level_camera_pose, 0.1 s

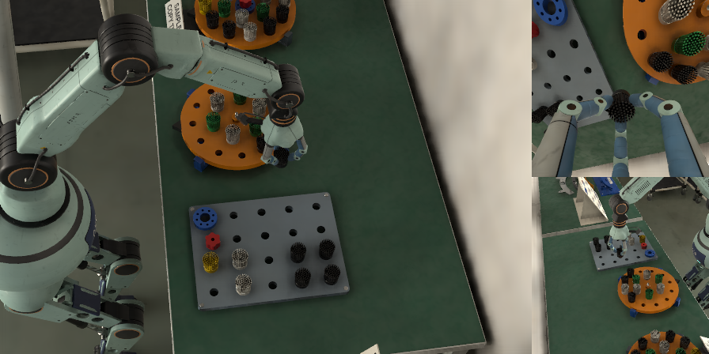R 73 1500 1004, 1 100 0, 67 -1 74, 27, tips 0 -20 145, 20 11 146, -19 12 146. Base. Camera 1649, 2 85 53, 100 -3 0
R518875501501600500567499574027t500500500i500500500m500500500 B500500500

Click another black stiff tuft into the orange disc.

R515875514501600501557499582013t500527483i465480474m534480475
